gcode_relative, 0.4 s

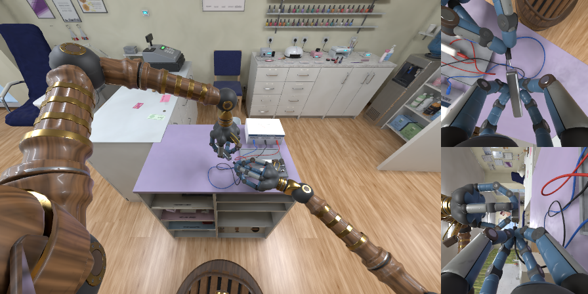R 552 6 122, 28 96 5, -65 23 -72, 5, tips 0 -12 179, 13 0 178, 1 13 179, -12 0 180. L 621 83 131, 0 0 -100, -99 13 0, 23, tips 0 23 177, 18 -9 175, 6 -19 175, -19 9 175. Base. Camera 116 14 701, 68 12 -72, 17 -98 0

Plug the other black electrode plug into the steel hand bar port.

T1 G91 G1 X1.1 Y0.8 Z-0.8 A0.1 B-0.1 C-0.3 S0.0
T2 G91 G1 X0.2 Y0.4 Z0.0 A0.0 B0.0 C0.0 S8.1
